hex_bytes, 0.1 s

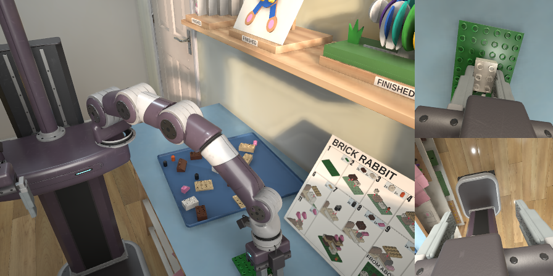R -462 483 485, 0 100 0, -90 0 -43, 94. L 123 711 464, 9 98 -19, -92 1 -40, 30. Base. Camera 742, -2 52 85, 100 5 0

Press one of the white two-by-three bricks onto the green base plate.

7FA8027FE8008008000007907D37E382C80072DFCD800800800
